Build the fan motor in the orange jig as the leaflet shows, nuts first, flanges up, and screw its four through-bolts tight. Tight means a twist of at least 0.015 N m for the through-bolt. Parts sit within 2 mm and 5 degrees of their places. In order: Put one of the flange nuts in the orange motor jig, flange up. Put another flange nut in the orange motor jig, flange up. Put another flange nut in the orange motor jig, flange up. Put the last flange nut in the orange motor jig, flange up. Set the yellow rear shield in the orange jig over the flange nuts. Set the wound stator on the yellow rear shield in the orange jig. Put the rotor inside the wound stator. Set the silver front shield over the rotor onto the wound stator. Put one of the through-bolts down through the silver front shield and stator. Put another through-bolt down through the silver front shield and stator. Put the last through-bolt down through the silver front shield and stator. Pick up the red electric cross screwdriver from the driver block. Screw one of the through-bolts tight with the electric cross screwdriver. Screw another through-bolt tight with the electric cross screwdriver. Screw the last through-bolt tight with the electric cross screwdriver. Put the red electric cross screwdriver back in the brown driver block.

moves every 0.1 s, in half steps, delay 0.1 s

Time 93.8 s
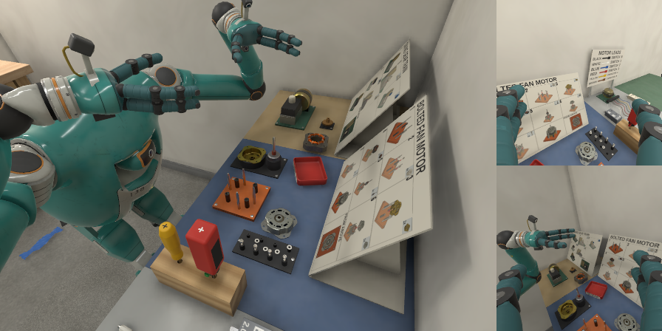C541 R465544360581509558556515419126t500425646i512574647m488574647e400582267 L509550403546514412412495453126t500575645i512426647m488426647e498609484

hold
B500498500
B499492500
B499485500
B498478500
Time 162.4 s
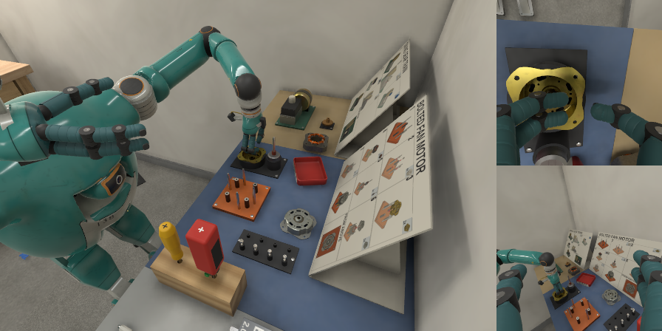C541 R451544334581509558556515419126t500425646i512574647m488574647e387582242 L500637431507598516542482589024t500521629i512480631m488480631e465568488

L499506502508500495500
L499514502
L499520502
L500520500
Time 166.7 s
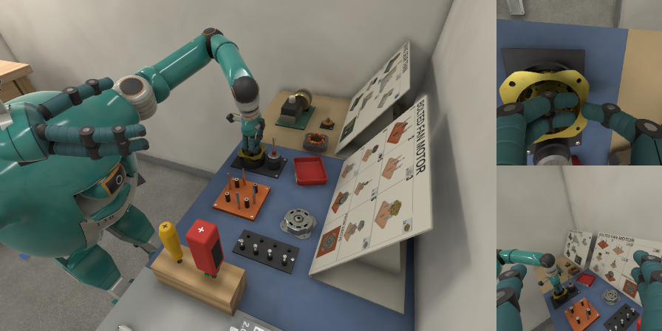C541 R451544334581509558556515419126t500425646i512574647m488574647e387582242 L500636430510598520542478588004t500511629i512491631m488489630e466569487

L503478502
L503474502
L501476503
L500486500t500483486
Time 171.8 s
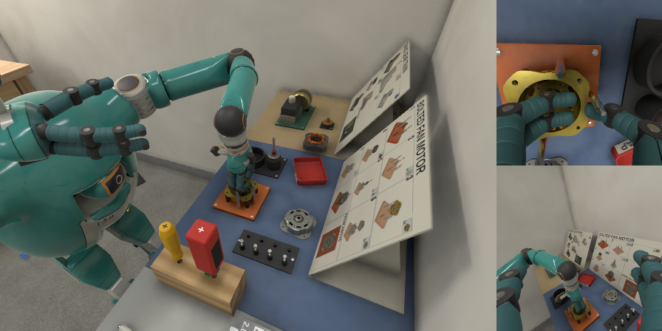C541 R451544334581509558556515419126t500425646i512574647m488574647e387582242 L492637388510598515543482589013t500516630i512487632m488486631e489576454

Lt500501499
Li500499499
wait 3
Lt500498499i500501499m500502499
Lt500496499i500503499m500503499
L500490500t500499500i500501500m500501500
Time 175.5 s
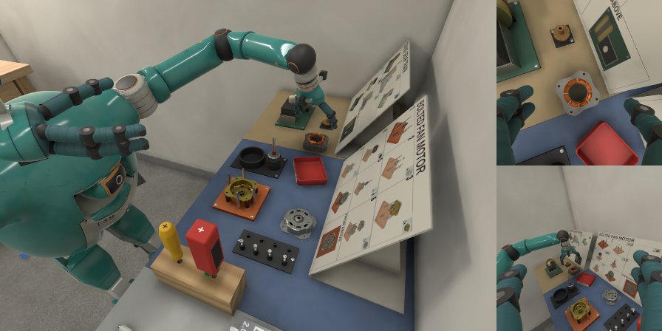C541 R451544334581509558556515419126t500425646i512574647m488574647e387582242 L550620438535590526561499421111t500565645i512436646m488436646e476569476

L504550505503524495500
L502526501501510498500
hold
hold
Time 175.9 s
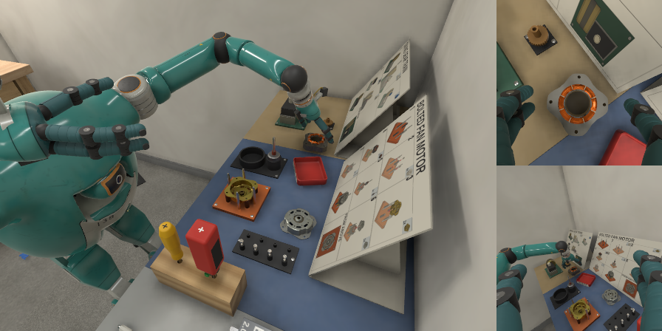C541 R451544334581509558556515419126t500425646i512574647m488574647e387582242 L552629439541588522547500412111t500565645i512436646m488436646e475570478

hold
L497516501
L494532501
L496538502
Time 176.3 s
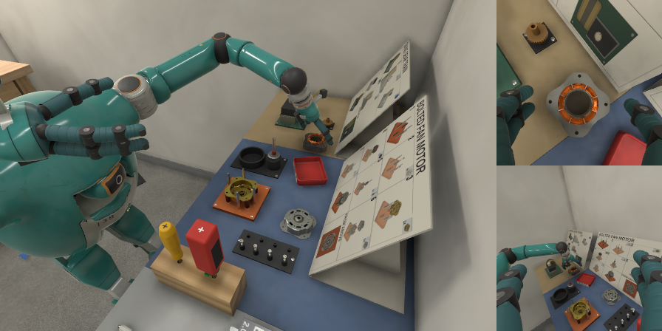C541 R451544334581509558556515419126t500425646i512574647m488574647e387582242 L551632439541588522547500412111t500565645i512436646m488436646e475571479

L499536502
L500534500
L500530500
L500520500
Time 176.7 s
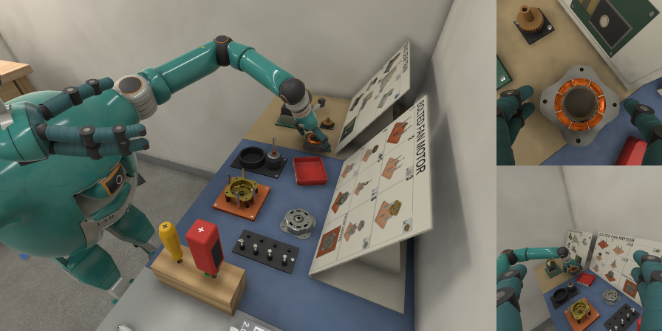C541 R451544334581509558556515419126t500425646i512574647m488574647e387582242 L551639439541588522547500412111t500565645i512436646m488436646e475573479

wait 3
Lt500493500i500505500m500505500
hold
Li500505500m500505500
Li500505500m500505500
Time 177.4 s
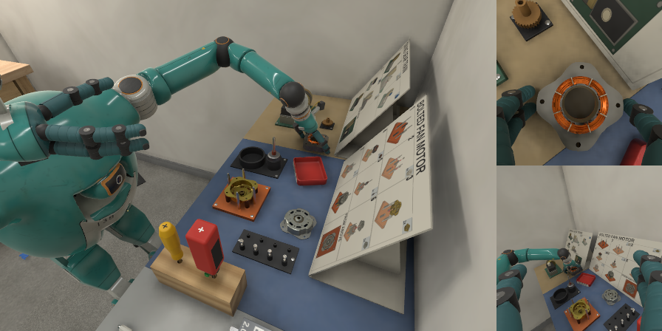C541 R451544334581509558556515419126t500425646i512574647m488574647e387582242 L551640439541588522547500412102t500559645i512440646m488440646e475574478

Li500506500m500506500
Lt500499500i500506500m500506500
Lt500498500i500506500m500506500
Lt500497500i500506500m500506500
Lt500495501i500505501m500505501
Lt500480501i500515501m500515501
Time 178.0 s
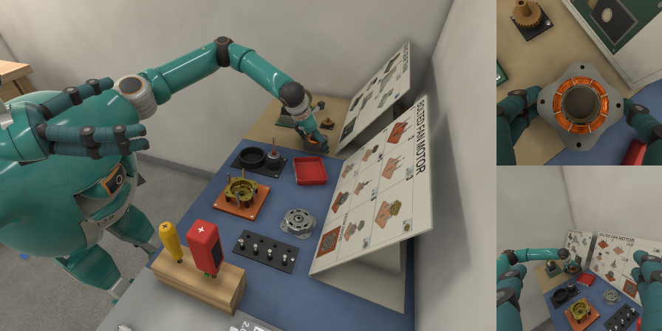C541 R451544334581509558556515419126t500425646i512574647m488574647e387582242 L551640439541588522547500412093t500557645i512448646m488448646e475574479

L501500498501500498500t500466498i500525499m500525499
Lt500463496i500528498m500529498
L500500500500500500500t500462495i500531497m500531497
hold
L500500500
hold
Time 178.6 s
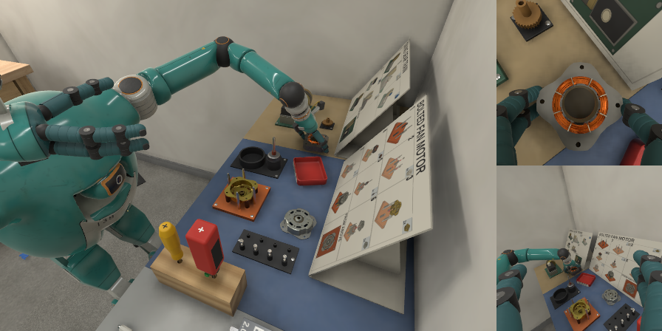C541 R451544334581509558556515419126t500425646i512574647m488574647e387582242 L551640439541588522547500412089t500555646i512448647m488448647e475574478

hold
L497478498
L493454493
L490424486499502497500
L481406481500504500500
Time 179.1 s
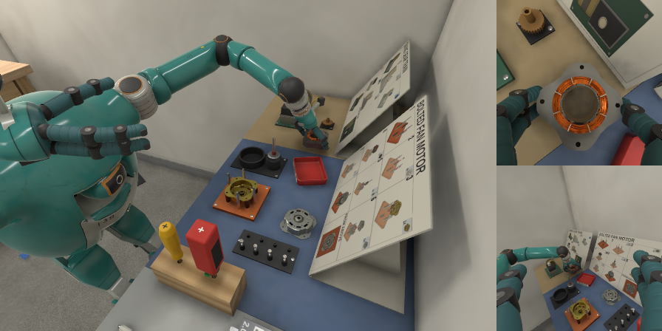C541 R452544334581509558556515419126t500425646i512574647m488574647e387582242 L550635438541588522547500412089t500555646i512448647m488448647e475572479

L475400480
L471406475500502500500
L463414465500504500500e496474495
L450428455e501478491
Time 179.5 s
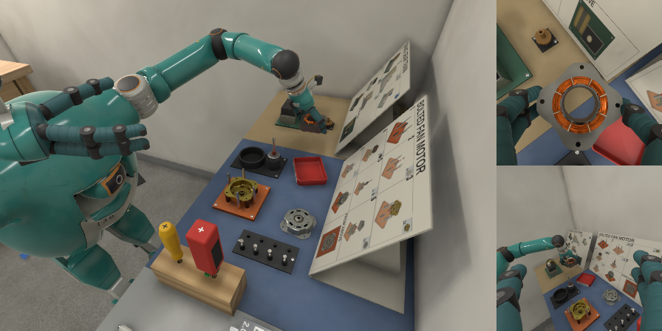C541 R452544334581509558556515419126t500425646i512574647m488574647e387582242 L543613432542588521544500410089t500555646i512448647m488448647e473566479

L441448444500502500500e506484487
L433470437500502500500e509484482
L430486435500504500500
L426492433
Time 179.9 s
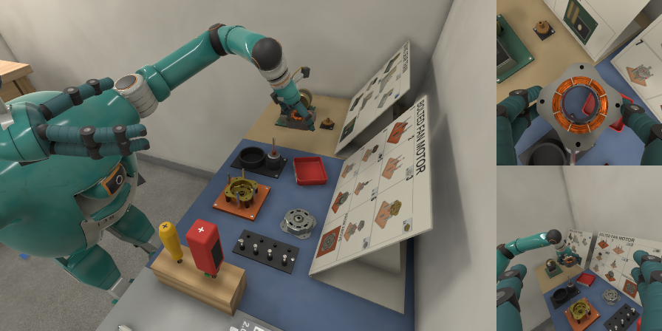C541 R451544334581509558556515419126t500425646i512574647m488574647e387582242 L529605419543588520542500409089t500555646i512448647m488448647e475563476

L426496433500502500500
L426498433502504501500
L426498433
L428498434499502502500
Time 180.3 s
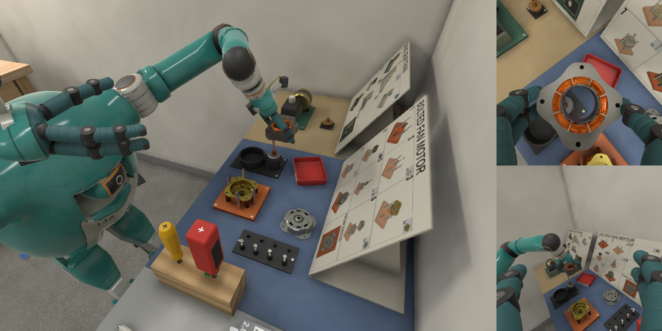C541 R451544334581509558556515419126t500425646i512574647m488574647e387582242 L514605405543588519540500409089t500555646i512448647m488448647e480562467

L426496433499502502500e523478444
L426498433500504500500e519466436
L426498433e512454427
L429506437e506450426
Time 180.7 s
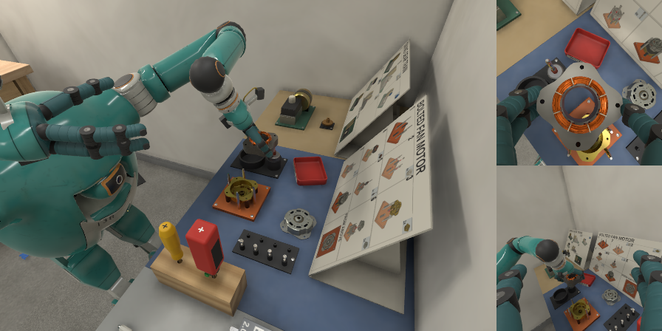C541 R451544334581509558556515419126t500425646i512574647m488574647e387582242 L500605392544588518538500408089t500555646i512448647m488448647e484558458

L441530447499504502500e506470433
L454556460e514502443
L471560475e516520458
L484550488500502500500e513522475
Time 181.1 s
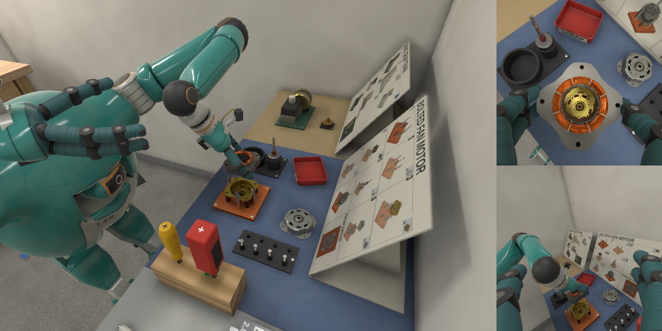C541 R451544334581509558556515419126t500425646i512574647m488574647e387582242 L488616381544588517537500407089t500555646i512448647m488448647e487554441

L493526496500502500500e506512490
Le501502498
hold
hold
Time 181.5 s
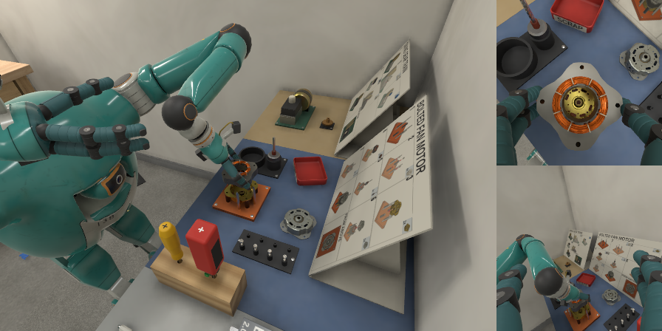C541 R451544334581509558556515419126t500425646i512574647m488574647e387582242 L487619381544588517536500407089t500555646i512448647m488448647e488556440

L500512500499500502500
L498530499500500504500
L498542499
L500540500
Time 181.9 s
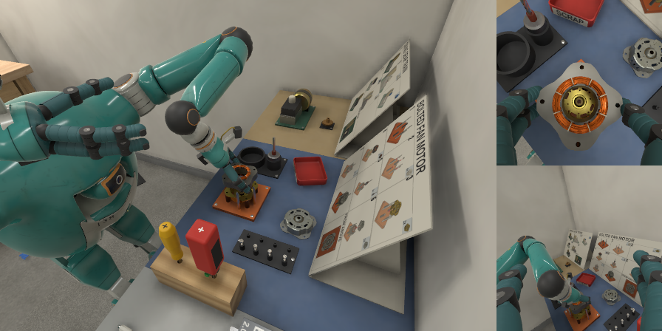C541 R451544334581509558556515419126t500425646i512574647m488574647e387582242 L487625381542589517536500407089t500555646i512448647m488448647e489559439

L500536500
L498526499
L498512499
hold
